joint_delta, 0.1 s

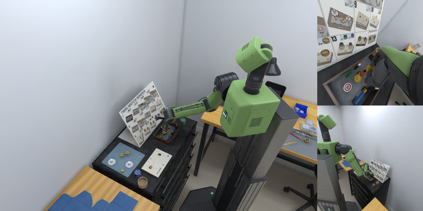R joints -12 30 103 -103 111, 309 -412 945, 2 8 -100, -31 -95 -8, 10, tips 18 30 107, 18 63 108, 6 45 63, -10 43 56. Torso joints 926. Base. Camera 629 695 2147, -17 -74 -66, -98 21 2

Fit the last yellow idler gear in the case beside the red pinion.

R500494466521526490t500502498i501495498m500499501r500500500 B500500500
